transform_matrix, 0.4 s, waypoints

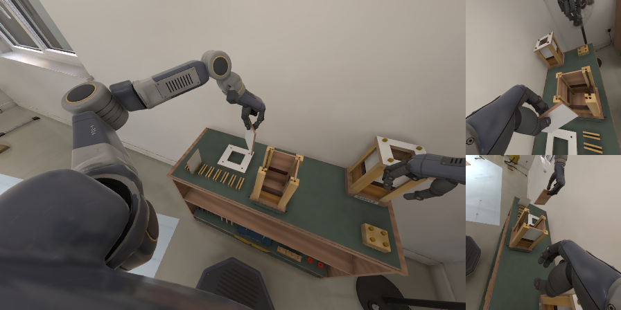R 458 -284 385, 0 -1 -100, 44 90 -1, 28, tips 14 25 125, 24 68 125, 6 69 125, -10 40 66, -21 39 59. L 540 155 386, -1 0 -100, -56 83 1, 2, tips 15 -38 124, 23 -54 126, 7 -54 125, -10 -43 56, -22 -42 51. Base. Camera 105 31 752, 59 27 -76, 41 -91 0
right matrix: -0.897 0.441 -0.003 0.458 0.442 0.897 -0.006 -0.284 0.000 -0.007 -1.000 0.385; gripper: 0.028; thumb: 0.014 0.025 0.125; index: 0.024 0.068 0.125; middle: 0.006 0.069 0.125; ring: -0.010 0.040 0.066; little: -0.021 0.039 0.059
left matrix: -0.826 -0.563 -0.010 0.540 -0.563 0.826 0.003 0.155 0.007 0.008 -1.000 0.386; gripper: 0.002; thumb: 0.015 -0.038 0.124; index: 0.023 -0.054 0.126; middle: 0.007 -0.054 0.125; ring: -0.010 -0.043 0.056; little: -0.022 -0.042 0.051
base: 0.000 0.000 0.000

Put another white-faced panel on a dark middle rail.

right matrix: -0.897 0.442 -0.003 0.458 0.442 0.897 -0.005 -0.284 0.001 -0.006 -1.000 0.385; thumb: 0.014 0.026 0.125; little: -0.021 0.039 0.060
left matrix: -0.992 -0.126 -0.001 0.524 -0.126 0.992 0.001 0.085 0.001 0.001 -1.000 0.394; gripper: 0.000; thumb: 0.017 -0.056 0.117; index: 0.021 -0.044 0.122; middle: 0.006 -0.046 0.121; ring: -0.010 -0.042 0.056; little: -0.021 -0.042 0.051
